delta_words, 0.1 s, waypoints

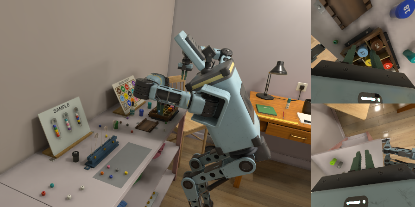R 273 495 1801, 0 100 1, 92 1 -39, 13. L 81 627 1399, 1 100 -1, -38 1 92, 42. Base. Camera 677, 3 38 93, 100 -8 0

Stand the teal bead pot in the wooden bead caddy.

R right 1 near 1 tipaway 0 L up 15 ccw 1 B500500500
